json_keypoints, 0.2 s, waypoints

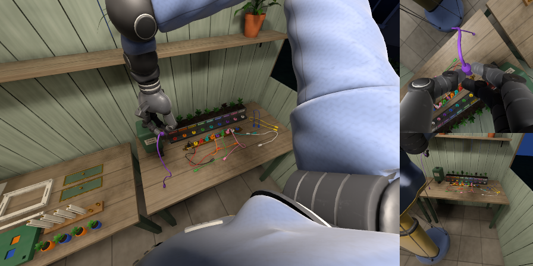R 515 -45 1348, 0 0 -100, 71 70 0, 0, tips 0 -12 176, 15 16 179, -15 2 174. Base. Camera 129 -37 1736, 61 -26 -75, -40 -92 0
{"arm": {"points": [515.2, -45.4, 1468.3, 507.8, -52.1, 1348.3, 522.0, -38.0, 1348.3], "thumb": [0.0, -12.2, 176.1], "index": [15.2, 15.9, 178.6], "middle": [-15.2, 2.1, 173.6]}, "base": [0.0, 0.0, 0.000]}

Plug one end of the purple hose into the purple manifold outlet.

{"arm": {"points": [516.1, -44.2, 1467.9, 508.5, -50.9, 1347.9, 522.7, -36.9, 1347.9], "thumb": [0.0, -3.0, 172.2], "index": [15.2, -2.0, 171.4], "middle": [-15.2, 2.5, 173.8]}, "base": [0.1, 0.1, 0.000]}
